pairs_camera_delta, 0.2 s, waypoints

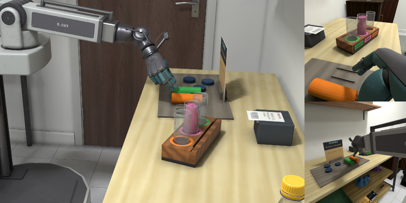R 80 -69 1706, 59 76 27, -7 37 -92, 66, tips 15 7 122, 24 88 123, 6 88 123, -9 31 78, -18 32 70. Base. Camera 668, 2 -93 -38

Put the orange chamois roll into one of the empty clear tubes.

position x=+8 y=+21 z=+8 rotation rx=+0.0 ry=-0.1 rz=+0.0 grip=-9 thumb thumb_x=+0 thumb_y=+5 thumb_z=+0 index index_x=+0 index_y=-3 index_z=+0 middle middle_x=+0 middle_y=-4 middle_z=+0 ring ring_x=+0 ring_y=+0 ring_z=-1 little little_x=+0 little_y=+0 little_z=+1 | base forward=+0 left=+0 turn_left=+0.0
